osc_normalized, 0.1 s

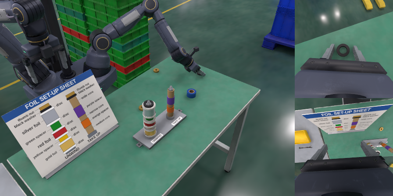R 372 -245 1215, 0 0 -100, 0 100 0, 110. L 475 618 817, 33 63 -71, 89 -46 0, 60. Base. Camera 1154 -540 1699, -55 54 -64, 73 68 -4

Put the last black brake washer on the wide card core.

[0.000, 0.000, 0.000, 0.000, 0.000, 0.000, -1.00, 0.000, 0.000, 0.000, 0.000, 0.000, 0.000, 0.34, 0.000, 0.000, 0.000]
